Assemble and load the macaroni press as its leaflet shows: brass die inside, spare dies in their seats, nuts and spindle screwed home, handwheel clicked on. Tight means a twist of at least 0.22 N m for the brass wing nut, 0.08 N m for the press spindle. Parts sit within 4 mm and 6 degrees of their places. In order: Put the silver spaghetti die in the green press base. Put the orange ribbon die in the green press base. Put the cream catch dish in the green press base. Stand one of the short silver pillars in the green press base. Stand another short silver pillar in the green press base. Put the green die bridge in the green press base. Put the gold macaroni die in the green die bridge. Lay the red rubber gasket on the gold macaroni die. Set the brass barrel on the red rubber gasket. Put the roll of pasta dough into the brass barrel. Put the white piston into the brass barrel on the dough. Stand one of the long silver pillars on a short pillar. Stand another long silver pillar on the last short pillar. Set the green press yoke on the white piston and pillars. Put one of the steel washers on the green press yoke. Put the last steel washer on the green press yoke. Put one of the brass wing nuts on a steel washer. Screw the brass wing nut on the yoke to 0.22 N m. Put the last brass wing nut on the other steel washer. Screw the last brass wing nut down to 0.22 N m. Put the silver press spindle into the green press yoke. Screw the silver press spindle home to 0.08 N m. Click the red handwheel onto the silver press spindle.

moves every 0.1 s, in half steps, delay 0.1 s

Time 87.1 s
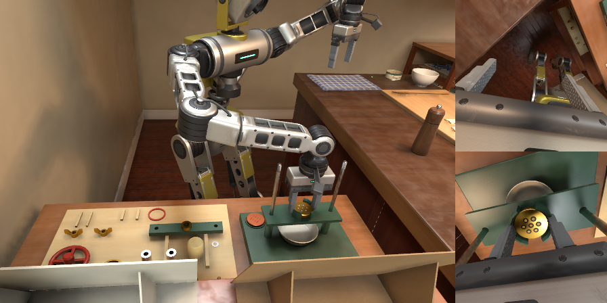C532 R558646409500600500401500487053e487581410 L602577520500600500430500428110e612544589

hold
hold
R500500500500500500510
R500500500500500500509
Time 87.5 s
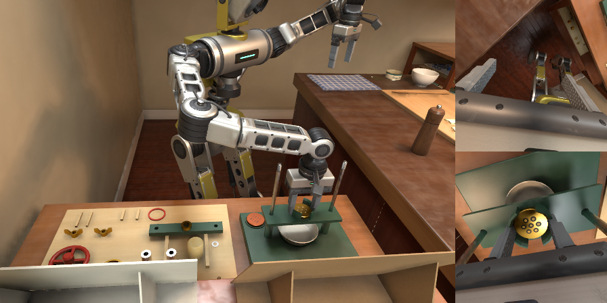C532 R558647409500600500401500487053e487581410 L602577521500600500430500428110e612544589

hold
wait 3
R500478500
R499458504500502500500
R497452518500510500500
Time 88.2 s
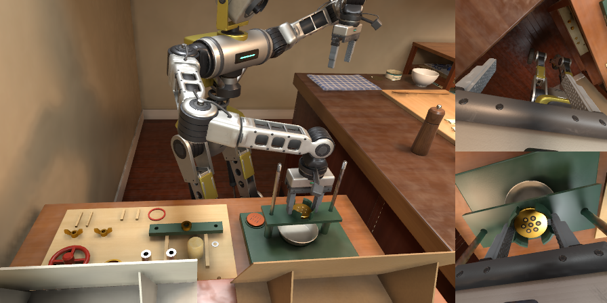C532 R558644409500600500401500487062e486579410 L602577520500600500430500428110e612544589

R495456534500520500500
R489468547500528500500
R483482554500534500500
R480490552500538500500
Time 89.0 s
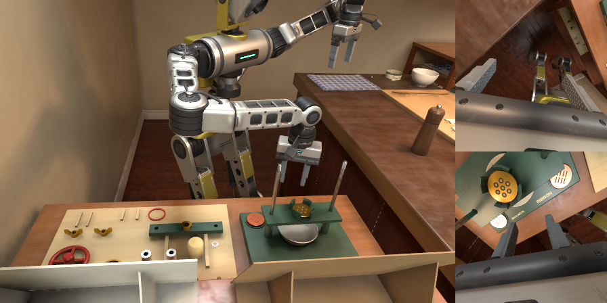C532 R551635426500600500404500528046e481577408 L602577521500600500430500428110e612544589

R419514514502538500489
R408524504502538500500
R401528499500536500500
R397534498500534500500
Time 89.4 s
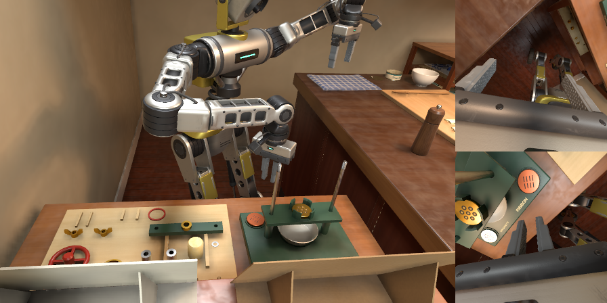C532 R534638430500600500416500554017e465577408 L602577520500600500430500428110e612544589

R397536496500534500500
R398540494500530502500
R398542492500526502500
R398542490502524500500
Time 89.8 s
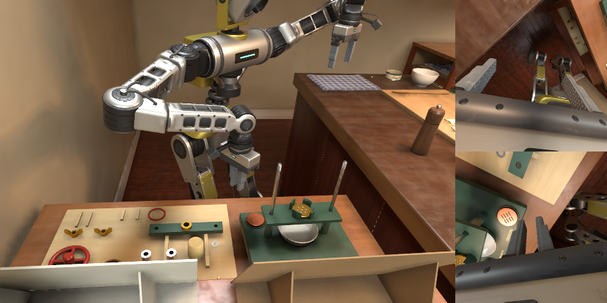C532 R508647429500600500434500575017e436577416 L602577521500600500430500428110e612544589

R398542490502522500500
R398542490500524500500
R398542490500528502500
R399544488500530502500
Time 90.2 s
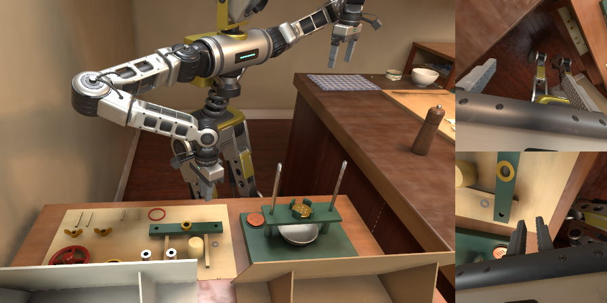C532 R489655427501600500446500584017e421573426 L602577521500600500430500428110e612544589

R401544489500530500500e451474557
R403542489500528500500
R409540488498526500500
R427532491500520500500
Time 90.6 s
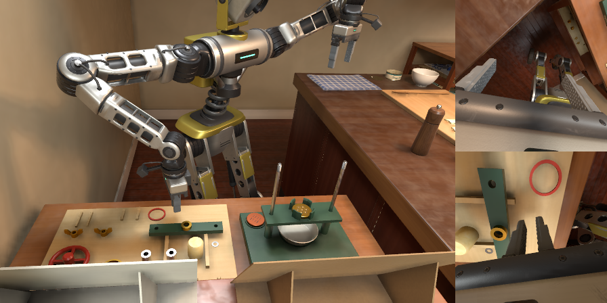C532 R467665425500600500467500594017e410567439 L602577521500600500430500428110e612544589

R448522494500514500500
R474512496
R492504499
hold
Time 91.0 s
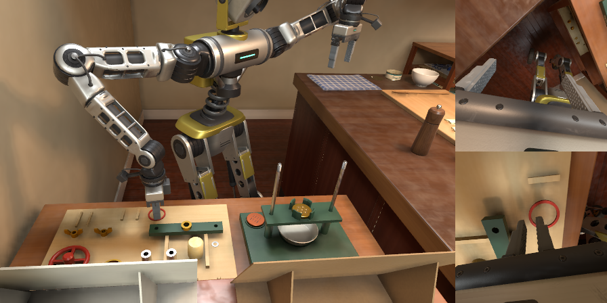C532 R455670424501600500477500597017e407564443 L602577521500600500430500428110e612544589

hold
R502514500
R502526500
R500524500
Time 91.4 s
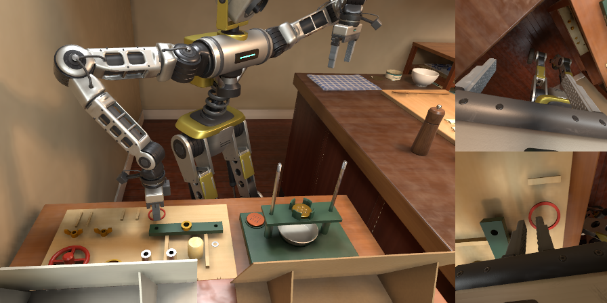C532 R455672424500600500477500597017e408564442 L602577521500600500430500428110e612544589

R500514500
hold
hold
hold
R500500500500500500483
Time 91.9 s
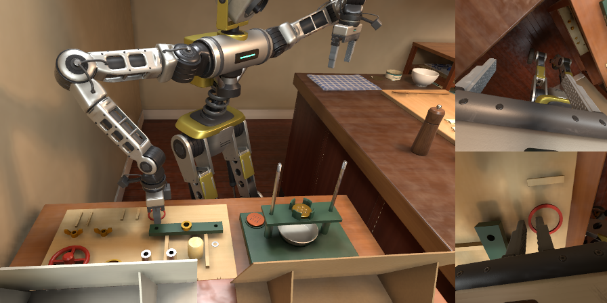C532 R455675424500600500477500597017e409566440 L602577521500600500430500428110e612544589

hold
hold
hold
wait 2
R502480500
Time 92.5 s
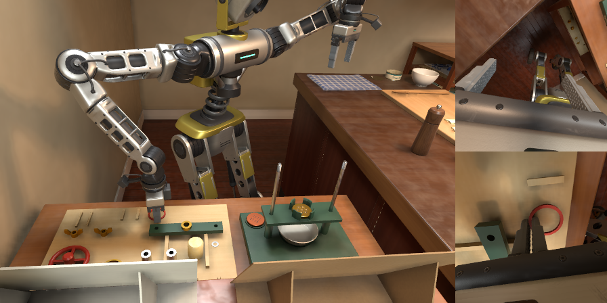C532 R455675424500600500477500597005e409566440 L602577521500600500430500428110e612544589

R508458499
R537446498
R569442497500502500500
R586440495
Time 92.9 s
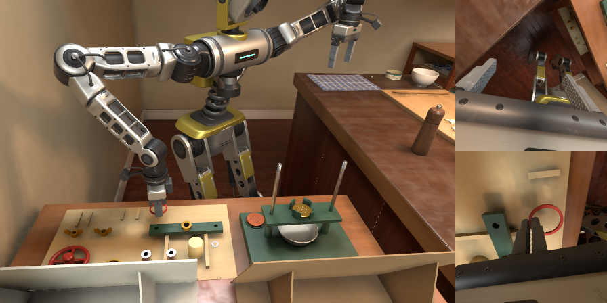C532 R458667424501600500477500597005e408564442 L602577521500600500430500428110e612544589

R588438493
R590436494500502500500
R590436496
R588438493502502500500
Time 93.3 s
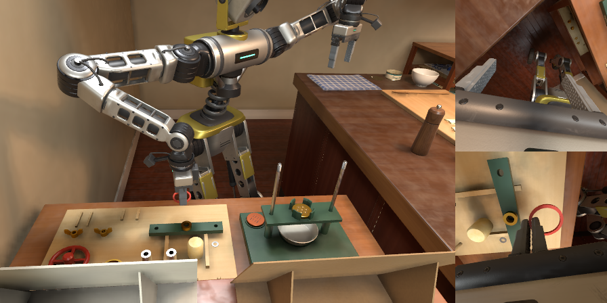C532 R478653422500600500479500598005e413568435 L602577521500600500430500428110e612544589

R588438493
R590436494500502500500
R590436494e578510443
R590438494500502500500e585500446
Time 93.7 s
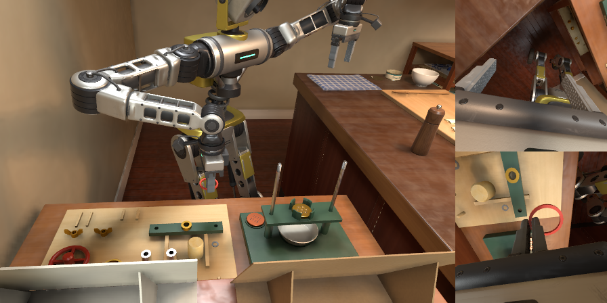C532 R497639421500600500480500598005e426573422 L602577520500600500430500428110e612544589

R590438494
R590438494500502500500
R590440494
R592444494500502498500
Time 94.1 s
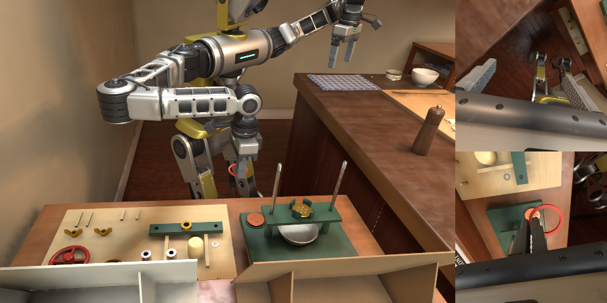C532 R517625419500600500482500598005e445573412 L602577521500600500430500428110e612544589

R596450495500504498500
R599466491
R597488485498502500500
R586526471498504500500e579504502
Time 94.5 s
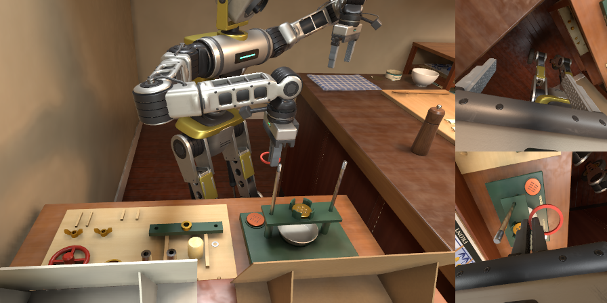C532 R538614418500600501484499599005e467570408 L602577521500600500430500428110e612544589

R569562458e558516505
R552582451500502498500
R540588452498502498500
R529578458498502498500
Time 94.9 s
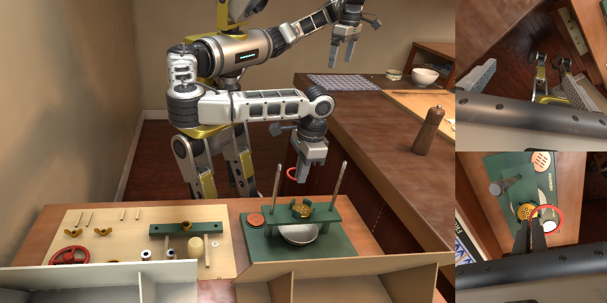C532 R554625410500600501486499599005e482573408 L602577521500600500430500429110e612544589

R519564469498502500500
R509546481
R501530492
R500514498
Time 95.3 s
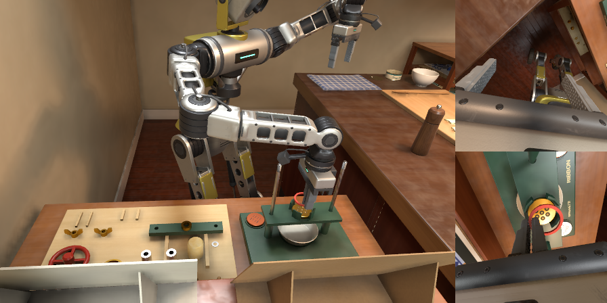C532 R559639403500600500487500599005e487579410 L602577520500600500430500429110e612544589

hold
hold
hold
R498506500
R498512500
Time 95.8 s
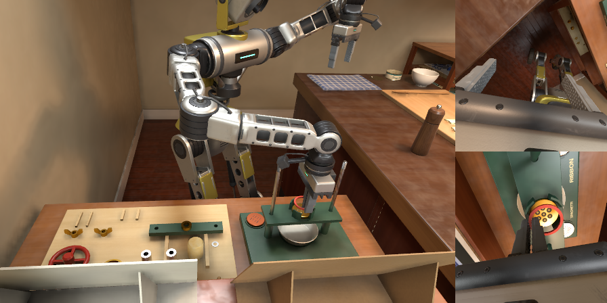C532 R559640403500600500487500599005e487580410 L602577521500600500430500428110e612544589

R498516502
R498518500
R500518500
R500516500
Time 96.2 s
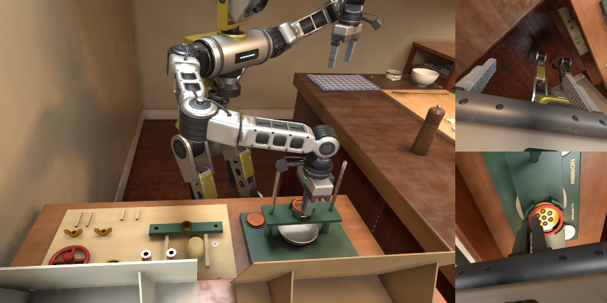C532 R559643403500600500487500599005e487581410 L602577521500600500430500428110e612544589

R500510500
hold
hold
hold
R500500500500500500510
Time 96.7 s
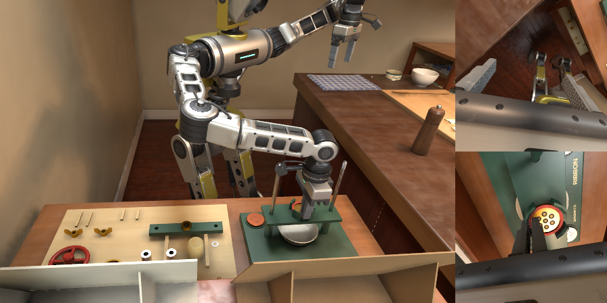C532 R559646403500600500487500599005e487582410 L602577521500600500430500428110e612544589

R500500500500500500509
hold
hold
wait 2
R500480500
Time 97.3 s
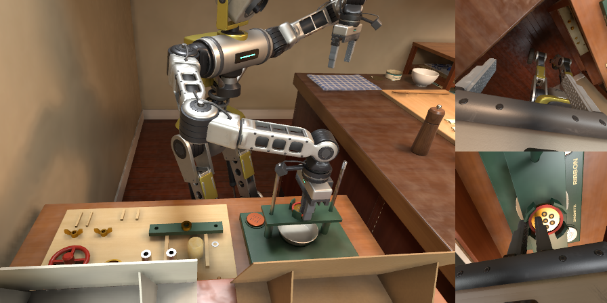C532 R559646403500600500487500599014e487582410 L602577521500600500430500428110e612544589

R498456502
R489430504500494502500
R480414509500488502500
R474402512500484502500
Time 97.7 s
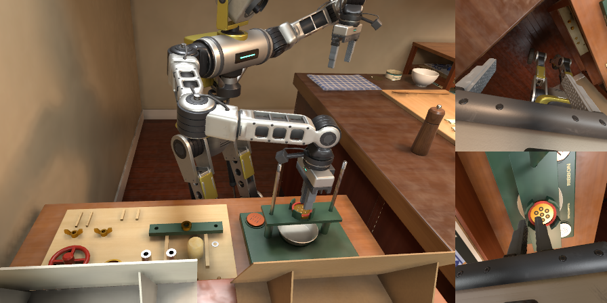C532 R556632404499600500483500599014e485576409 L602577521500600500430500428110e612544589

R468400513499482504500
R462398508499478506500
R459400506499476506500
R456402499499474506500e469442501
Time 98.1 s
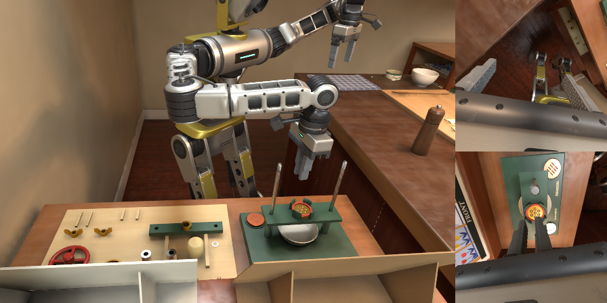C532 R550612406497600498470501595014e481569408 L602577521500600500430500428110e612544589

R449406490499474506500e467428505
R441414479499476506500e454428509
R433426465497478506500e449436512
R429452446497480504500e442462511
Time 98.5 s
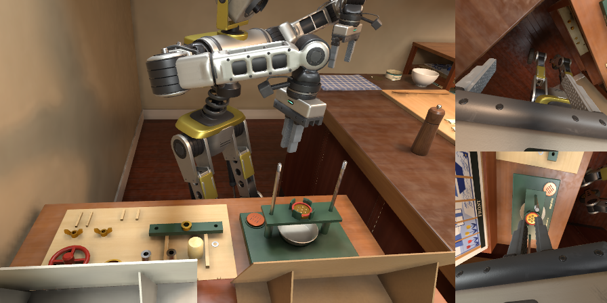C532 R537592403494600496452501588014e472555409 L602577521500600500430500429110e612544589

R426480432499480504500e440492507
R425504426499480504500
R425516424497480504500
R423522425495480503500
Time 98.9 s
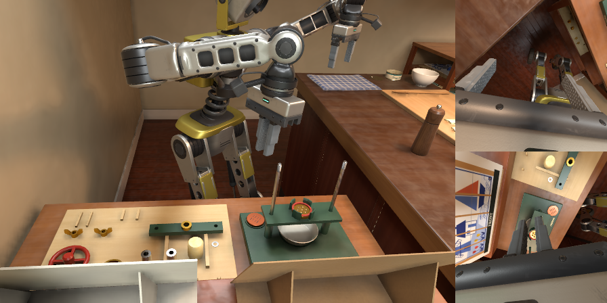C532 R521589388492600494439500579014e460551411 L602577520500600500430500429110e612544589

R422524427495480505511
R420524431497482504500
R417524434497482504511
R412528440495480503500
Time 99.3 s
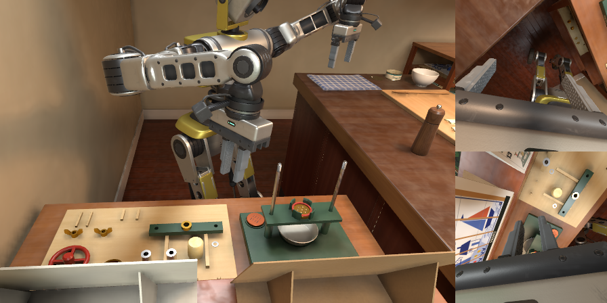C532 R503594373491599490428500570036e449557412 L602577521500600500430500428110e612544589

R412530444495480503511
R411532448496482501500
R412536454498484502511
R412546464497482504500
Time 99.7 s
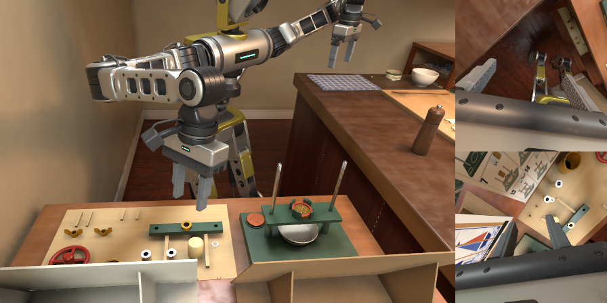C532 R484601361491599486419501559058e438562415 L602577521500600500430500428110e612544589

R415558475495482503508
R419568485496484501500
R424574494496482501500
R431580501496478501500
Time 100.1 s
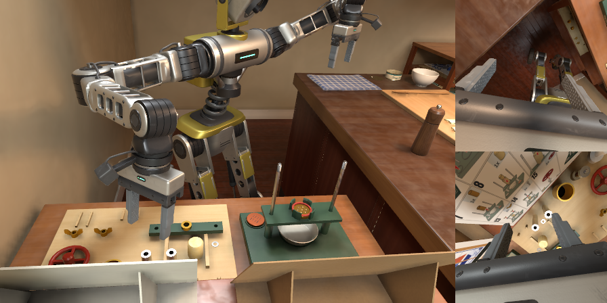C532 R465614356491598483412500548066e428568421 L602577521500600500430500428110e612544589

R436584508496476501500
R439586515496476501500
R442588519496476501500e461520543
R448586522496478501500e468520539
